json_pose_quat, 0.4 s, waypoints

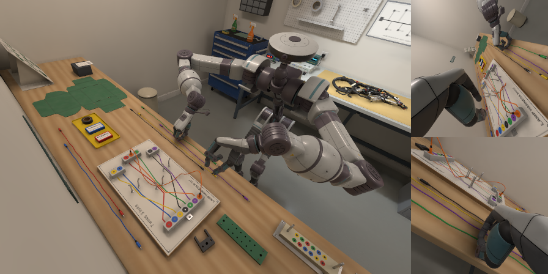R 649 -261 -1, 4 -1 -100, 100 0 4, 0, tips 24 50 134, 28 65 135, 9 54 85. L 825 110 226, 60 -10 -79, -1 99 -13, 10, tips 22 -36 153, 23 -80 155, 9 -54 93. Base. Camera 1207 352 777, -59 -45 -67, -68 72 11
{"right": {"position": [0.649, -0.261, -0.001], "rotation": [0.016, 0.707, 0.707, 0.011], "gripper": 0.000, "thumb": [0.024, 0.050, 0.134], "index": [0.028, 0.065, 0.135], "middle": [0.009, 0.054, 0.085]}, "left": {"position": [0.825, 0.110, 0.226], "rotation": [0.315, -0.024, 0.947, -0.060], "gripper": 0.010, "thumb": [0.022, -0.036, 0.153], "index": [0.023, -0.080, 0.155], "middle": [0.009, -0.054, 0.093]}, "base": [0.000, 0.000, 0.000]}

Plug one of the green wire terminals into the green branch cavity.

{"right": {"position": [0.649, -0.261, 0.002], "rotation": [0.016, 0.708, 0.706, 0.011], "gripper": 0.001, "thumb": [0.028, 0.071, 0.120], "index": [0.033, 0.045, 0.121], "middle": [0.009, 0.054, 0.080]}, "left": {"thumb": [0.021, -0.036, 0.153], "index": [0.023, -0.079, 0.155], "middle": [0.009, -0.055, 0.092]}}
